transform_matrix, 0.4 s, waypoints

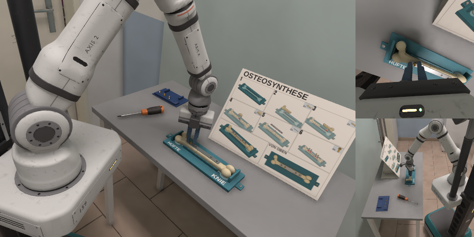R 368 325 55, 0 0 -100, 100 2 0, 12. Base. Camera 433 -363 596, -15 82 -56, 96 26 12
matrix: -0.021 1.000 0.000 0.368 1.000 0.021 -0.002 0.325 -0.002 0.000 -1.000 0.055; gripper: 0.012
base: 0.000 0.000 0.000

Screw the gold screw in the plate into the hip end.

matrix: -0.844 0.537 0.000 0.368 0.537 0.844 -0.001 0.325 -0.001 -0.001 -1.000 0.056
base: 0.000 0.000 -0.001
